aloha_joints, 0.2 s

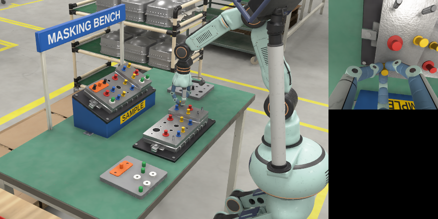R joints -5 7 114 -1 49 -64, 394 38 88, 0 0 -100, 34 94 0, 6, tips 0 -8 145, 11 6 145, -10 6 145. Torso joints 169. Base. Camera -379 1573 949, 43 -77 -46, -86 -51 4
[-0.093, 0.120, 1.983, -0.019, 0.848, -1.115, 0.04, 0.000, -0.008, 0.145, 0.011, 0.006, 0.145, -0.010, 0.006, 0.145, 0.169, 0.000, 0.000, 0.000]

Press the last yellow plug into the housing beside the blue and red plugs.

[-0.094, 0.145, 1.992, -0.022, 0.819, -1.113, 0.02, 0.000, 0.007, 0.137, -0.009, -0.006, 0.133, 0.009, -0.005, 0.132, 0.168, 0.000, 0.000, 0.000]
